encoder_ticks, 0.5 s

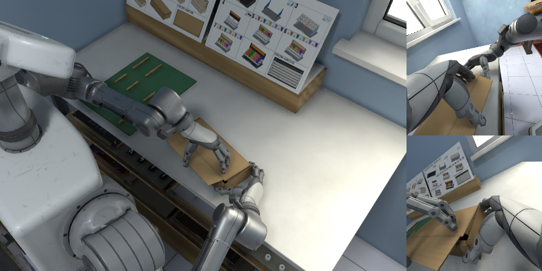R joints -6 12 -16 114 45 -43 36, 529 -82 816, 11 89 -45, 99 -11 2, 104, tips 9 -10 131, 23 123 127, 6 121 129, -12 121 127. L joints 36 38 -64 125 37 -57 38, 470 -20 864, -15 -21 -97, -63 78 -7, 96, tips 9 8 133, 25 -105 135, 7 -104 135, -11 -106 131. Torso joints 759. Base. Camera -24 -508 1854, 45 45 -77, 72 -69 1
1981,2183,1862,3350,2560,1561,2461,104,9,-10,131,23,123,127,6,121,129,-12,121,127,2460,2484,1322,3469,2474,1404,2481,96,9,8,133,25,-105,135,7,-104,135,-11,-106,131,759,0,0,2048

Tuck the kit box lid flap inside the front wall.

1982,2189,1860,3350,2570,1562,2454,101,8,16,133,24,106,133,7,114,130,-11,115,129,2344,2497,1376,3439,2412,1593,2441,83,11,-2,134,24,-105,135,7,-105,135,-11,-107,131,759,0,0,2048
